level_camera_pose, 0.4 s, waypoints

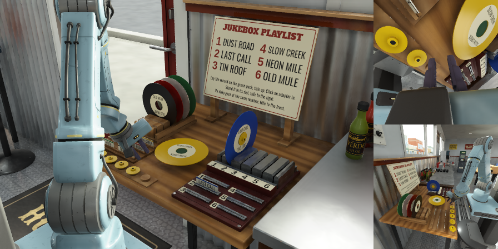R -164 584 995, 40 90 20, 80 -45 41, 21. Base. Camera 647, -1 44 90, 100 3 0
R459646499540590520580455541021 B500500500

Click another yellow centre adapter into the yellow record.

R452646494500600500589500545021
